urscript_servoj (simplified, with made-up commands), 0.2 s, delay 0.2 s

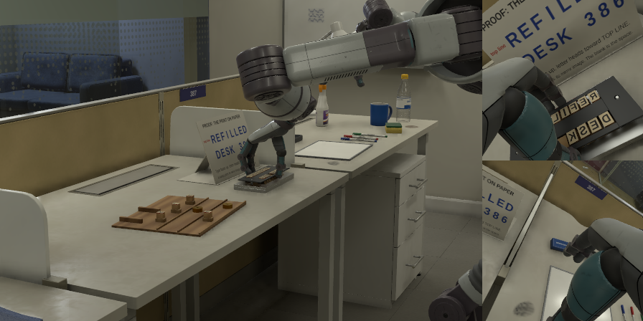R joints 77 55 -34 129 52 -97 51, 647 -248 288, 0 0 -100, 100 0 0, 119, tips 21 -14 152, 30 130 154, 6 130 155. L joints 106 45 -102 115 34 -74 95, 702 121 42, 1 -2 -100, -98 -17 -1, 71, tips 22 -12 153, 30 -103 155, 6 -104 154. Torso joints 420. Base. Camera -602 2032 555, 58 -79 -20, -81 -59 0
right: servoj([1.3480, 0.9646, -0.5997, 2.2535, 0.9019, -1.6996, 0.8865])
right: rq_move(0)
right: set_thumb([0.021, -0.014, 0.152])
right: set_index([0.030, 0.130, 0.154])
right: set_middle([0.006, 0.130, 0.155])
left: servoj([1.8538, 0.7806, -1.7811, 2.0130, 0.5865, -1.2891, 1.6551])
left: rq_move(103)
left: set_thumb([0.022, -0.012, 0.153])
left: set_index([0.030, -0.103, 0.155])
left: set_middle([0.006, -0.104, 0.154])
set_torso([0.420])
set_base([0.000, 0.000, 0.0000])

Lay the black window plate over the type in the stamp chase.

left: servoj([1.8480, 0.7783, -1.7828, 2.0092, 0.5799, -1.2868, 1.6589])
left: rq_move(136)
left: set_thumb([0.023, -0.030, 0.152])
left: set_index([0.030, -0.092, 0.154])
left: set_middle([0.006, -0.098, 0.153])
set_base([0.000, 0.000, -0.0001])
